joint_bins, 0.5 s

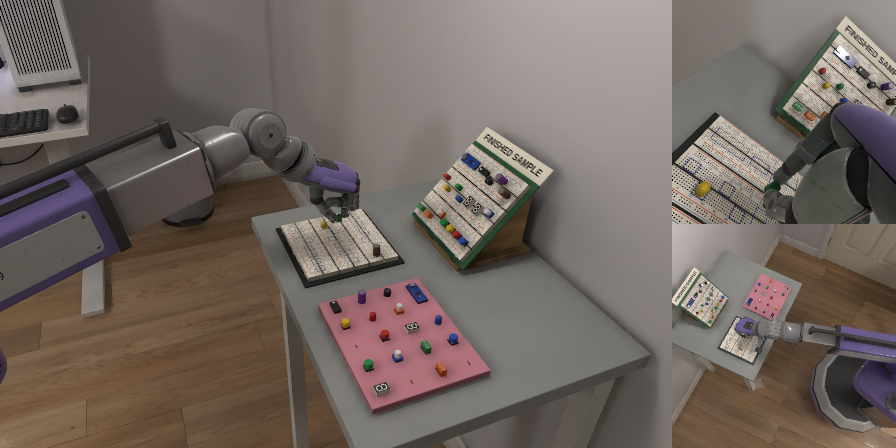R joints -35 97 111 -14 -56 22, 649 401 870, 10 6 -99, 95 29 11, 0, tips 16 38 122, 16 60 122, 7 33 79, -8 29 71, -17 31 63. Torso joints 480. Camera 597 -387 1379, 5 83 -56, 100 -7 -1

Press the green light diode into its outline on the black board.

121 120 131 120 136 141 0 128 128 128 128 128 128 128 128 128 128 128 128 128 128 128 128
